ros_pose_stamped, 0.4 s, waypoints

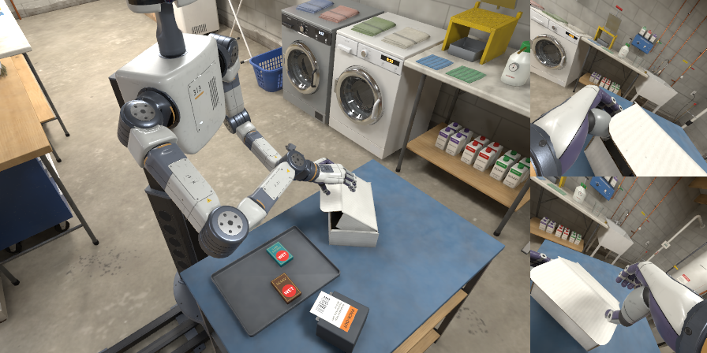R 533 57 1024, 28 20 -94, 80 50 34, 58, tips 15 10 124, 21 83 125, 4 83 126, -12 84 122, -27 86 109. L 509 229 914, 93 -6 -36, -11 -99 -11, 0, tips 17 -40 124, 20 -54 125, 4 -51 125, -12 -53 120, -27 -51 109. Base. Camera 651 -788 1860, -30 67 -68, 93 36 -5
right_pose: {position: {x: 0.5331, y: 0.0571, z: 1.0244}, orientation: {x: 0.476, y: 0.862, z: 0.157, w: 0.074}}
right_gripper: {position: 0.0579}
right_thumb: {thumb_x: 0.0153, thumb_y: 0.0102, thumb_z: 0.1242}
right_index: {index_x: 0.0213, index_y: 0.0834, index_z: 0.1250}
right_middle: {middle_x: 0.0035, middle_y: 0.0829, middle_z: 0.1256}
right_ring: {ring_x: -0.0120, ring_y: 0.0840, ring_z: 0.1215}
right_little: {little_x: -0.0271, little_y: 0.0856, little_z: 0.1093}
left_pose: {position: {x: 0.5091, y: 0.2291, z: 0.9145}, orientation: {x: -0.820, y: 0.075, z: -0.567, w: 0.014}}
left_gripper: {position: 0.0000}
left_thumb: {thumb_x: 0.0170, thumb_y: -0.0396, thumb_z: 0.1239}
left_index: {index_x: 0.0202, index_y: -0.0536, index_z: 0.1250}
left_middle: {middle_x: 0.0042, middle_y: -0.0510, middle_z: 0.1248}
left_ring: {ring_x: -0.0119, ring_y: -0.0530, ring_z: 0.1202}
left_little: {little_x: -0.0271, little_y: -0.0506, little_z: 0.1088}
base: {forward: 0.0000, left: 0.0000, turn_left: 0.000}

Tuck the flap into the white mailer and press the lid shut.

right_pose: {position: {x: 0.5190, y: 0.1276, z: 1.0000}, orientation: {x: 0.464, y: 0.870, z: 0.145, w: 0.079}}
right_gripper: {position: 0.0584}
right_thumb: {thumb_x: 0.0157, thumb_y: 0.0104, thumb_z: 0.1243}
right_index: {index_x: 0.0213, index_y: 0.0842, index_z: 0.1253}
right_middle: {middle_x: 0.0036, middle_y: 0.0831, middle_z: 0.1256}
right_little: {little_x: -0.0272, little_y: 0.0857, little_z: 0.1092}
left_pose: {position: {x: 0.5087, y: 0.2282, z: 0.9112}, orientation: {x: -0.823, y: 0.076, z: -0.563, w: 0.013}}
left_thumb: {thumb_x: 0.0131, thumb_y: -0.0616, thumb_z: 0.1140}
left_index: {index_x: 0.0203, index_y: -0.0405, index_z: 0.1191}
left_middle: {middle_x: 0.0045, middle_y: -0.0430, middle_z: 0.1205}
left_ring: {ring_x: -0.0125, ring_y: -0.0525, ring_z: 0.1199}
left_little: {little_x: -0.0270, little_y: -0.0505, little_z: 0.1088}
